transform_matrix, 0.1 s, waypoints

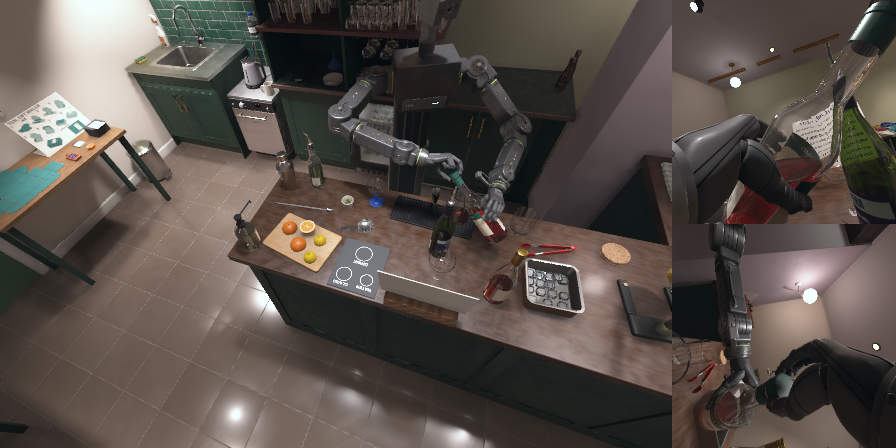R 595 28 318, 58 55 -60, -20 81 54, 26, tips 12 19 104, 20 56 105, 6 58 106, -9 36 47, -18 35 43. L 701 120 207, 55 -60 -59, -73 0 -68, 70, tips 13 5 104, 17 -82 106, 3 -74 107, -12 -74 103, -23 -79 90. Base. Camera 1430 -316 1141, -61 -8 -79, 0 99 -10
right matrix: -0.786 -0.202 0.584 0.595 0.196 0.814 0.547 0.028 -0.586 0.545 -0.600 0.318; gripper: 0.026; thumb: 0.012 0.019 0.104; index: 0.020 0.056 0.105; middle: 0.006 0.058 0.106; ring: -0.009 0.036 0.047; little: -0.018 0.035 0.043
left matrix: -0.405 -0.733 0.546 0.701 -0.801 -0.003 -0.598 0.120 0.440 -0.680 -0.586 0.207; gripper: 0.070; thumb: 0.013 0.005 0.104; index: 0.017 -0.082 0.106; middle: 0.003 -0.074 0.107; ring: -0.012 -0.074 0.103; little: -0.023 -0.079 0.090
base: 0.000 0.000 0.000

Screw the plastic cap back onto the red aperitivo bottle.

right matrix: -0.692 0.437 0.574 0.595 0.722 0.418 0.552 0.027 0.001 0.796 -0.605 0.317; gripper: 0.011; thumb: 0.015 0.031 0.101; index: 0.019 0.050 0.103; middle: 0.005 0.051 0.103; ring: -0.008 0.035 0.047; little: -0.018 0.034 0.043
left matrix: -0.402 -0.734 0.547 0.700 -0.802 -0.006 -0.597 0.120 0.442 -0.679 -0.586 0.209; gripper: 0.055; thumb: 0.015 -0.053 0.094; index: 0.017 -0.056 0.107; middle: 0.004 -0.056 0.102; ring: -0.011 -0.069 0.103
